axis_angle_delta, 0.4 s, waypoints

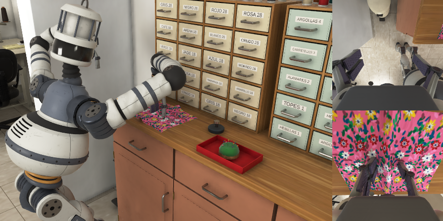R 429 -85 879, 0 0 -100, -3 -100 0, 54. L 319 300 1030, 0 0 -100, 0 -100 0, 120. Camera -454 -1087 1462, 62 67 -40, 73 -68 0

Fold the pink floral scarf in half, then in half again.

right position: 0.0 -0.1 -0.3; gripper: 4.1
left position: 0.0 0.0 0.0
